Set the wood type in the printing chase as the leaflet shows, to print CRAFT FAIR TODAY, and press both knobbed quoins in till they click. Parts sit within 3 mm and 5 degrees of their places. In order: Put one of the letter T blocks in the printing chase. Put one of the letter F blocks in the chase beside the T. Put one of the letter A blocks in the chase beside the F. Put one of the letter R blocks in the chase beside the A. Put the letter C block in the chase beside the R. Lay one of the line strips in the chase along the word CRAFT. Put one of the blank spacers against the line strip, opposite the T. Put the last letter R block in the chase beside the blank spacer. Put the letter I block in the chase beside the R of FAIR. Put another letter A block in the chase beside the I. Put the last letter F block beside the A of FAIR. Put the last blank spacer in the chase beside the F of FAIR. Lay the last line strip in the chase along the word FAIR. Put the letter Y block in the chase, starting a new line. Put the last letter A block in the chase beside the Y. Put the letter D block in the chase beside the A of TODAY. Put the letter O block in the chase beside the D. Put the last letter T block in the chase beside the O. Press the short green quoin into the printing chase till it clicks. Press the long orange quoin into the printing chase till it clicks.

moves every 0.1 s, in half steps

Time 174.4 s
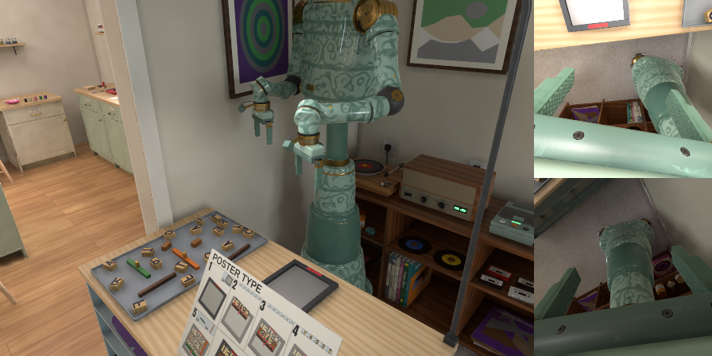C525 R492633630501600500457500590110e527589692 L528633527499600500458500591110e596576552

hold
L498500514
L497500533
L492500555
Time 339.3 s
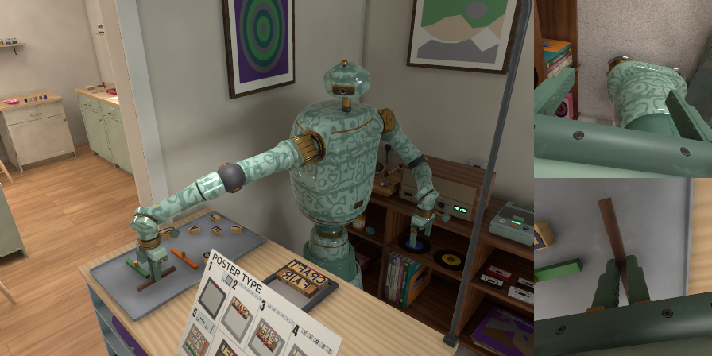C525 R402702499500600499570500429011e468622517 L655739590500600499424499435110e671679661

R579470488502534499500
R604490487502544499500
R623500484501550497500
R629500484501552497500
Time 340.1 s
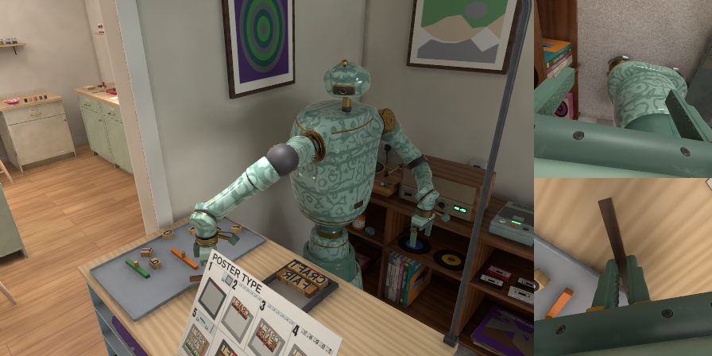C525 R451698492499600499505499400011e510600495 L655740590500600499424499435110e671679661

R629500484501556497500
R630500486501556497500
R632500485501554497500
R629502484501554497500
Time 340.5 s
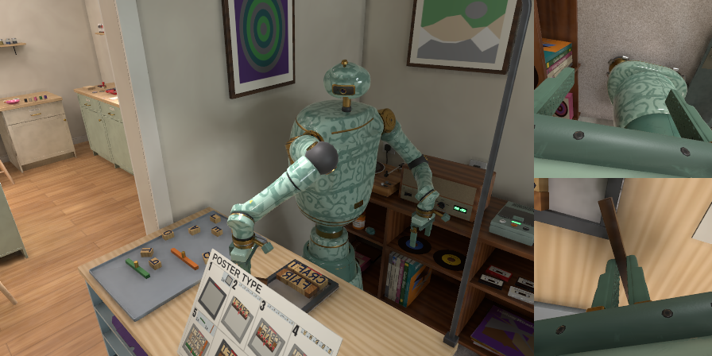C525 R479698487499600499464499407011e538600494 L655740590500600499424499435110e671679661

R627508484501554497500
R619512486502550499500e606518534
R596514488502540499500
R568512493501528497500
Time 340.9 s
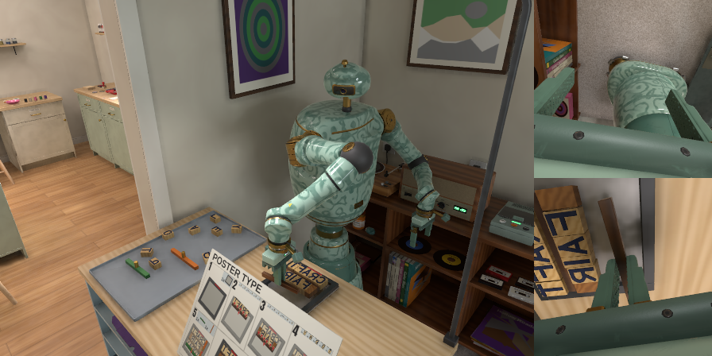C525 R504700484499600500433499426011e562604501 L655740590500600499424499435110e671679661

R537508496501516497500
R516504498499508498500
hold
hold
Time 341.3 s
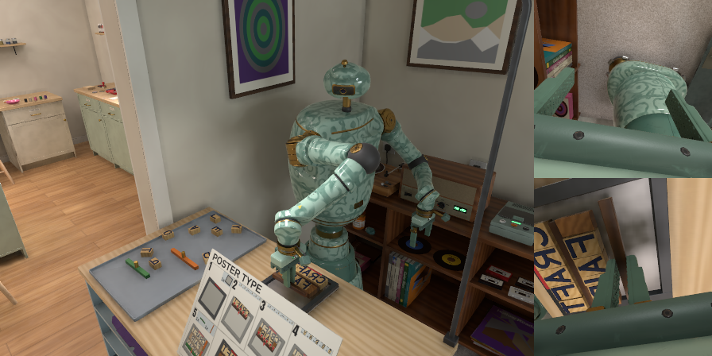C525 R509701483500600500427500431011e566605503 L655740590500600499424499435110e671679661

hold
R500500504
R498504507
R500512506
R500520504
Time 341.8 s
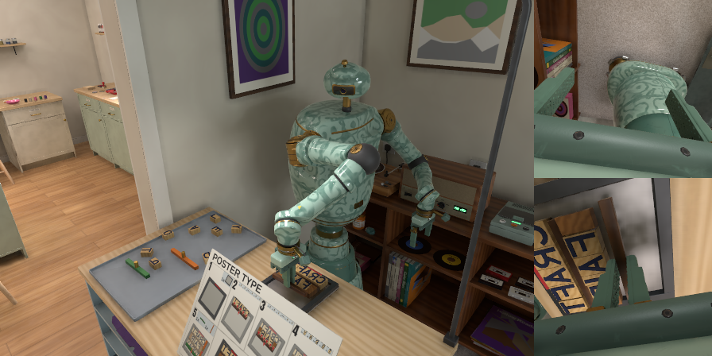C525 R509702484500600499427500431011e566606503 L655740590500600499424499435110e671679661

R498524501
R498522501
R497514503
R496508506
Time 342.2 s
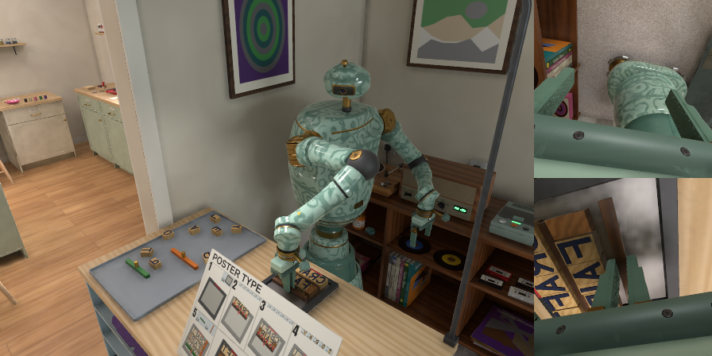C525 R509707484500600500427500431011e565609502 L655740590500600499424499435110e671679661

R497508503
R498508501500500500510
R500504500500500500506
hold
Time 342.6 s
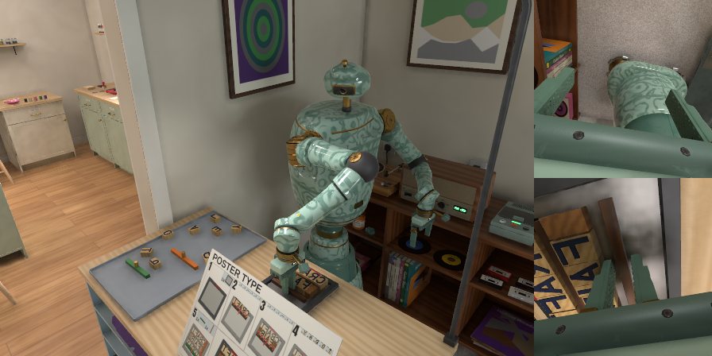C525 R508708485500600500427500431017e565611501 L655740590500600499424499435110e671679661

hold
hold
hold
R498484501
R498472501
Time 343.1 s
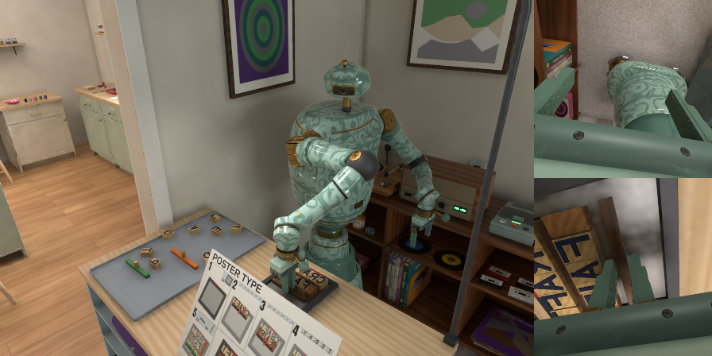C525 R508706485500600499427500431017e565610502 L655740590500600499424499435110e671679661

R492478497
R485490489500500500483
R480502482
R480510482e475508486
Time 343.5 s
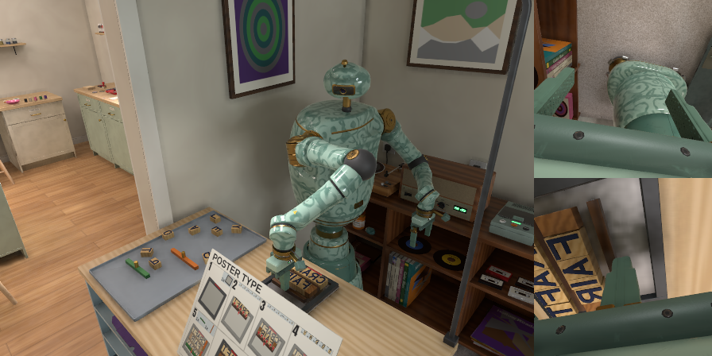C525 R505705482500600500427500431000e563609501 L655740590500600499424499435110e671679661

R489520489
R499528498
R510522509
R517508517
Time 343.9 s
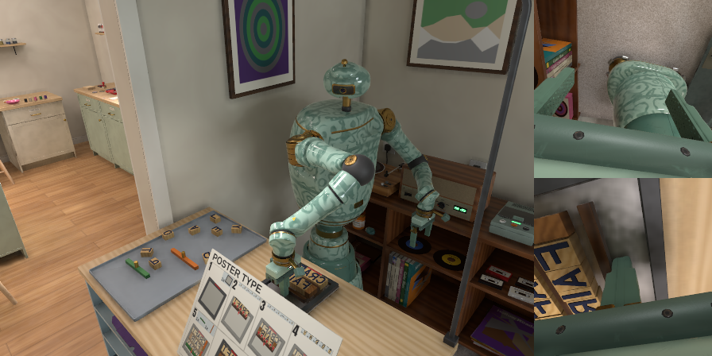C525 R505710482500600500427500431000e562612499 L655740590500600499424499435110e671679661

R517500517
R512498515
hold
R503500501
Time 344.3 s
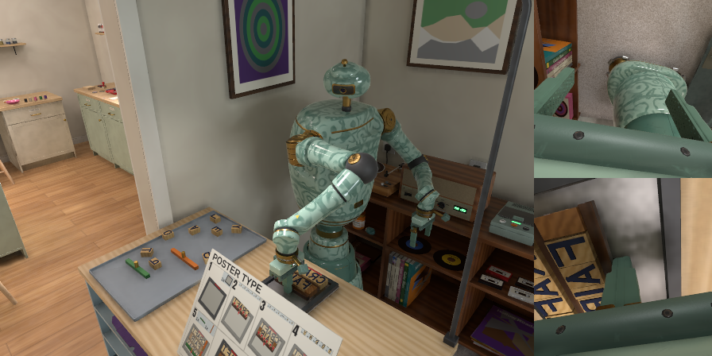C525 R508710485500600499427499431000e564612501 L655740590500600499424499435110e671679661

hold
hold
R495476498
R488452498500502500500
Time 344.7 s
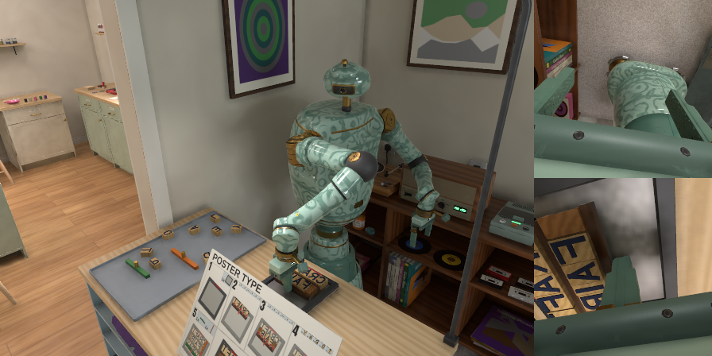C525 R507706484500600499427499431000e564610501 L655740590500600499424499435110e671679661

R475448512500506500500
R456456530500512500540e467462492
R434474550500518500540e445472481
R417492569502522499540
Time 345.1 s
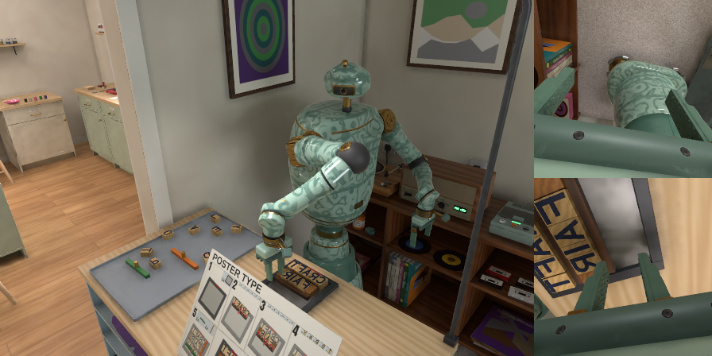C525 R496699492500600499420499440046e558602499 L655739590500600499424499436110e671679661

R412500582502526499516
R415500589500530500500
R420500596500530500500e403502478
R427500599500530500500e399502484
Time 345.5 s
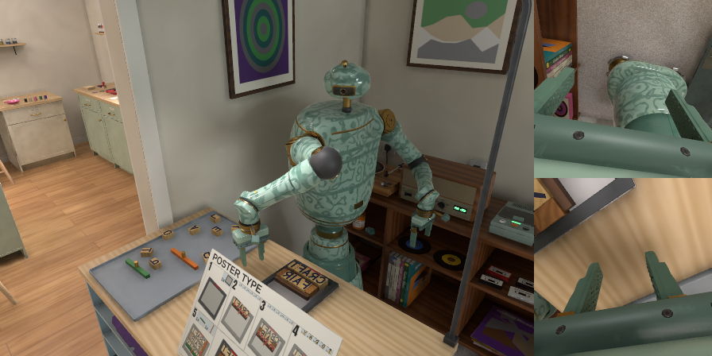C525 R477699513500600499409500459053e537603493 L655740590500600499424499435110e671679661

R436500605500530500500e396512492
R443500606500530500500e396514498
R453500611503530501500e392518510
R461500614503528501500
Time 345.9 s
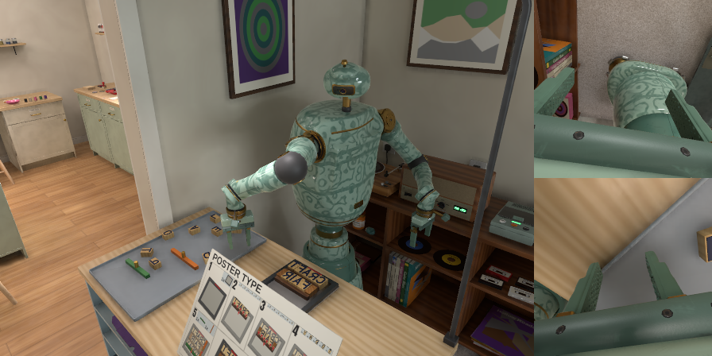C525 R466699537500600500402500480053e513606493 L655740590500600499424499435110e671679661

R470500619500530500500
R475500622500530500500
R484502624500528500500
R491502620500528500500
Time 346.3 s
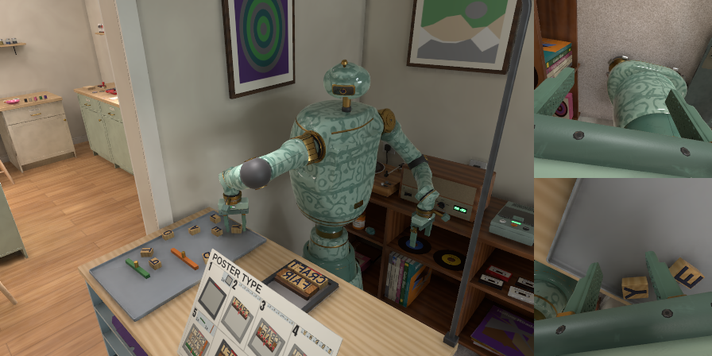C525 R461699564500600499400500502053e488613501 L655739590500600499424499435110e671679661

R498502598502522499500
R501502568502514499500
R501500540501508502500
R500500517501504502500
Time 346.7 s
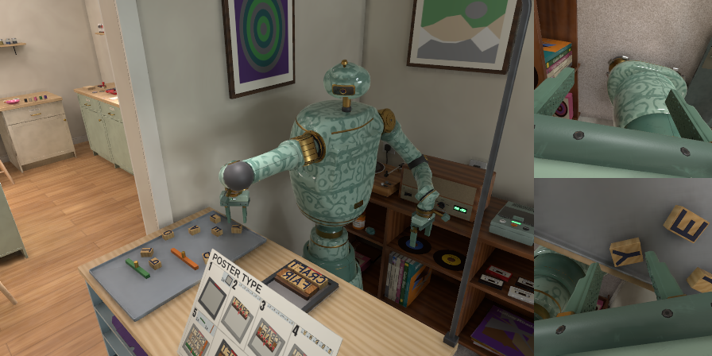C525 R461699578500600499401500512053e474619511 L655739590500600499424499435110e671679661

R500500506
hold
hold
R494514496
R489526494500498500500
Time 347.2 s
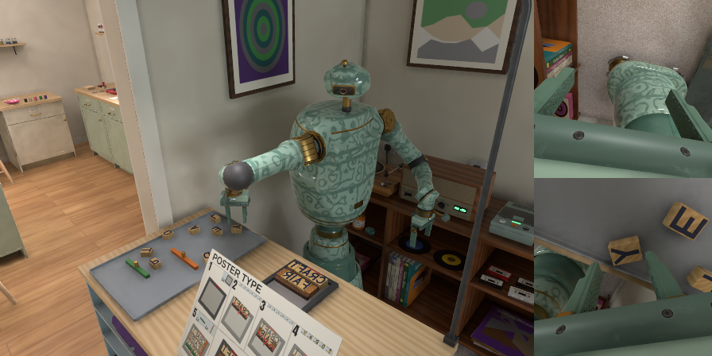C525 R461701578499600500401499513053e473619511 L655740590500600499424499435110e671679661

R492530497
R497528499
R500518500
R500508500
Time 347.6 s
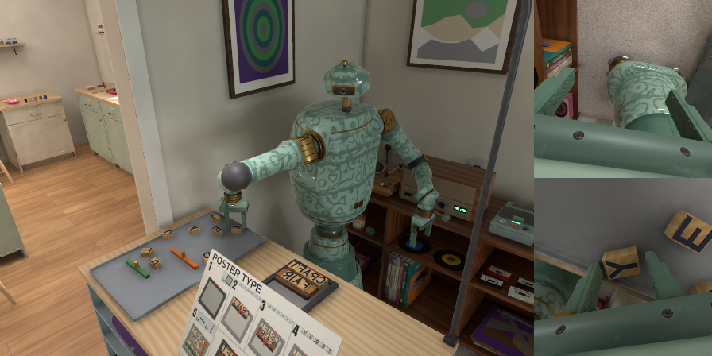C525 R460706577500600500401500512053e472620513 L655739590500600499424499435110e671679661

hold
hold
R500498500500498500477
hold
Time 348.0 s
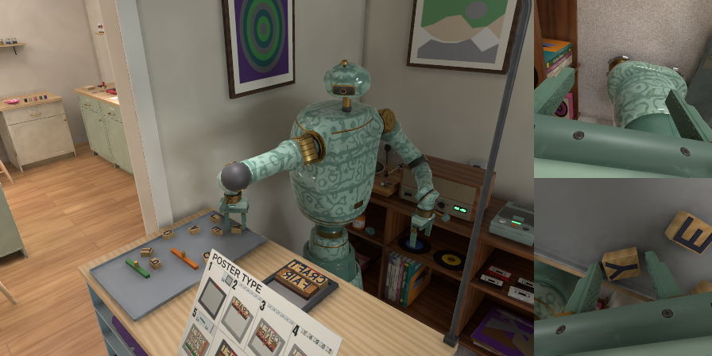C525 R460707577500600500401500511041e472620513 L655739590500600499424499435110e671679661

hold
hold
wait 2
R501476502
R501454497
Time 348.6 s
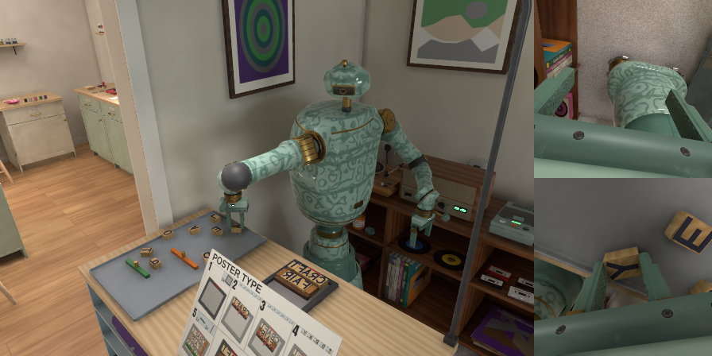C525 R460705577500600500401500511039e472620512 L655739590500600499424499435110e671679661

R496448474500494500500
R492454447499488498500
R492470415499480498500
R494490393500474500500
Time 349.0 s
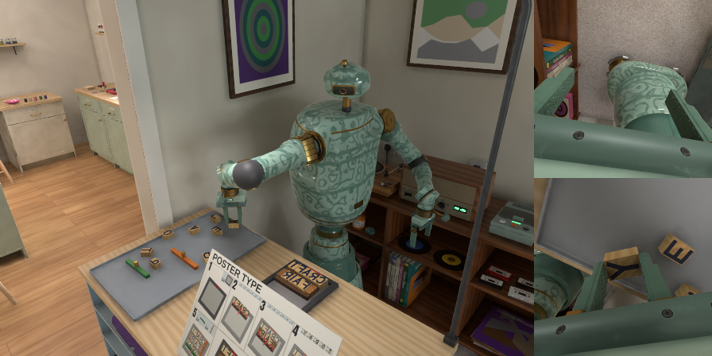C525 R458695566500600500400500502039e484614503 L655739590500600499424499435110e671679661

R503498381500470500500
R513498375500468500500
R523498377498466501500
R533500382498466501500
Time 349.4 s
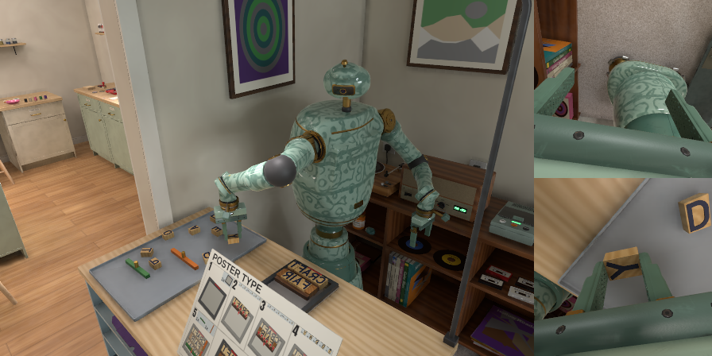C525 R461695539500600500402500478039e508608494 L655740590500600499424499435110e671679661

R545500386498466501500
R556498390500466500500
R566498395500468500500
R575500402498468501500
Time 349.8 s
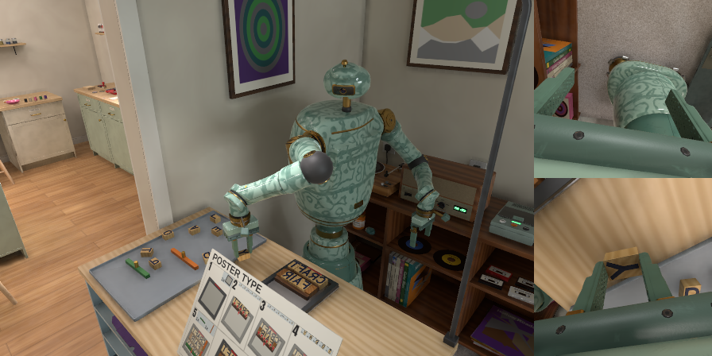C525 R473695514500600501411500454039e534606492 L655740590500600499424499435110e671679661

R585504409497468499500e602492520
R587510416499470498500e591496524
R576512436500476500500e572504523
R558510456500482500500
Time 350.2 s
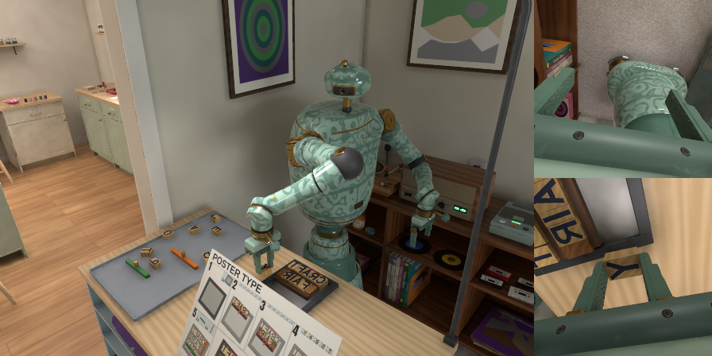C525 R491697496499600500424500435039e555606497 L655740590500600499424499435110e671679661

R532506477497490499500
R513504490497496499500
R503502497
hold
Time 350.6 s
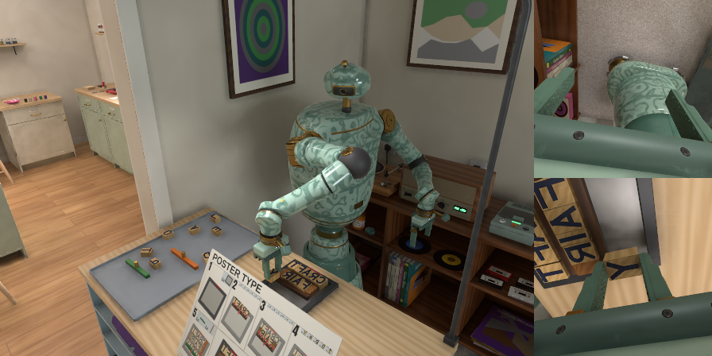C525 R496698492500600499427499432039e559606499 L655739590500600499424499435110e671679661

hold
hold
hold
R499512503
R501524502
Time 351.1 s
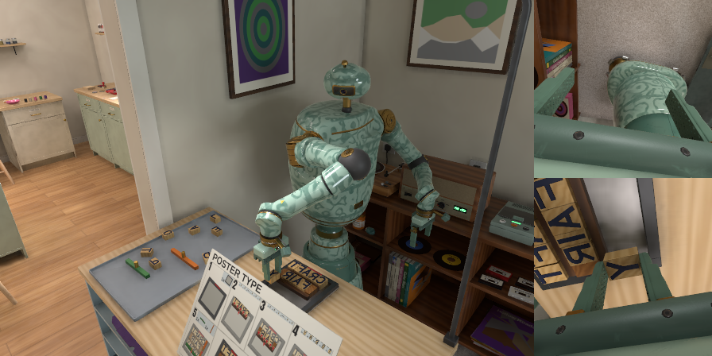C525 R496700492500600500427499432039e558607499 L655740590500600499424499435110e671679661

R501528502500498500500
R501528504
R500520504
R500510504
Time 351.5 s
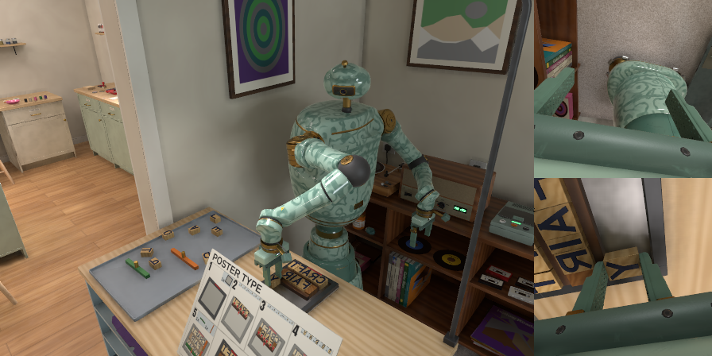C525 R496705493500600500427499431039e558612498 L655740590500600499424499435110e671679661

R499504503
R498504501500500500510
R500502500500500500505
hold
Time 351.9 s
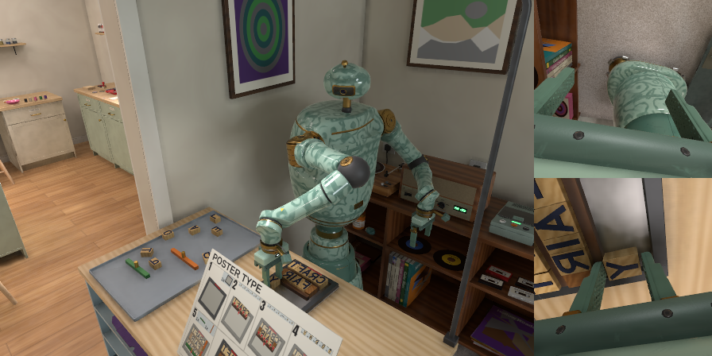C525 R496706493499600500427499431044e558613497 L655740590500600499424499435110e671679661

hold
hold
hold
R498482501
R495464504
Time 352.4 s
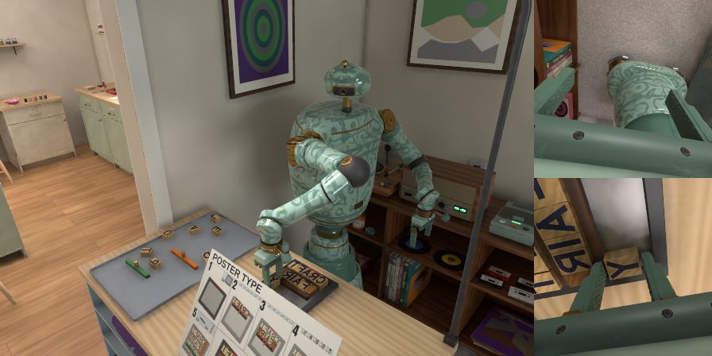C525 R496705493500600499427499431044e558611498 L655740590500600499424499435110e671679661

R483464517
R468472534500502500509
R448486555e444480483
R433496569
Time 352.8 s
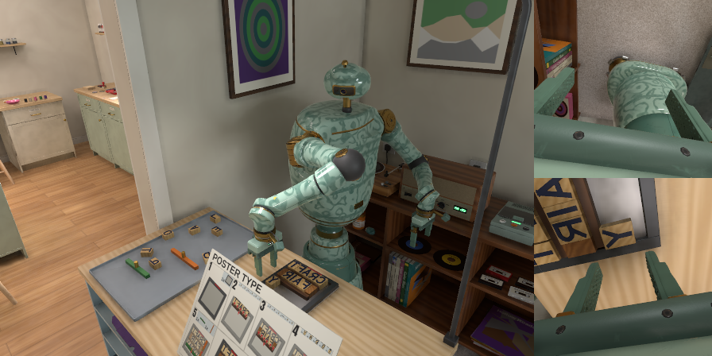C525 R489699500499600499427499432053e552606496 L655740590500600499424499435110e671679661

R424500581501502497500
R420500585
R418500588500502500500
R418500588e380508496
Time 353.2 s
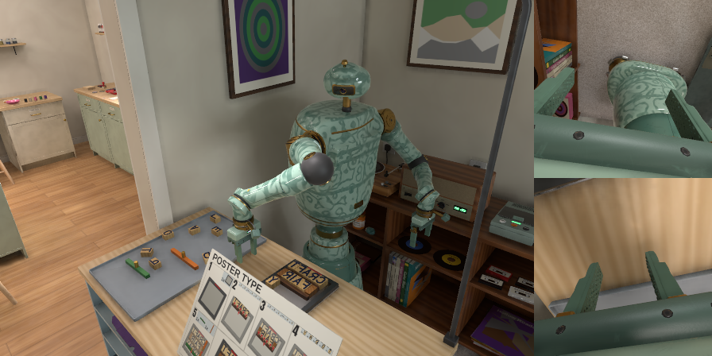C525 R472699519501600499426500433053e528607492 L655740590500600499424499435110e671679661

R418500588e380510511
R417500589500502500500
R416500587
R416500587501502502500
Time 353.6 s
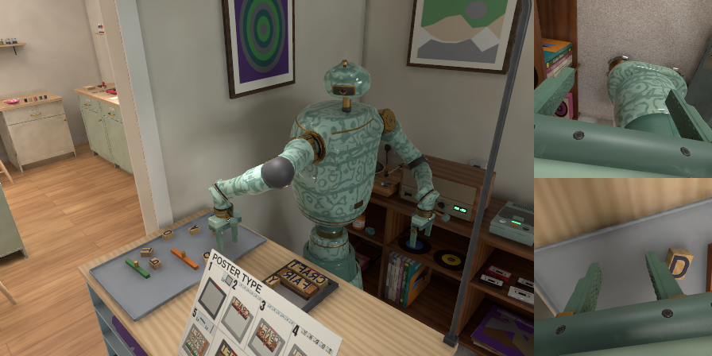C525 R453699539501600499425500433053e501610496 L655739590500600499424499435110e671679661

R418500586501502502500
R417500589
R417500589499502503500
R418500586499504503500
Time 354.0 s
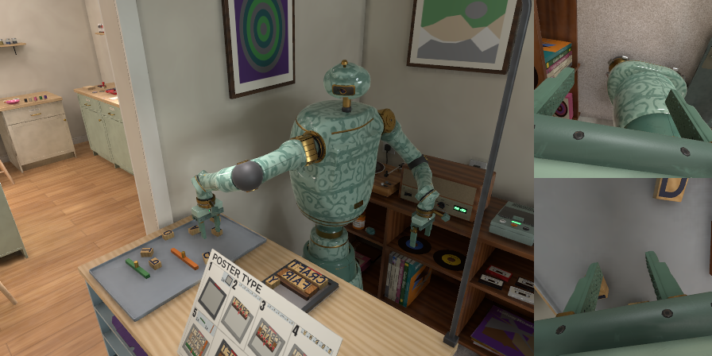C525 R435699558500600500425500434053e479617507 L655739590500600499424499435110e671679661

R417500584
R422500580501502502500
R439502565
R457502543
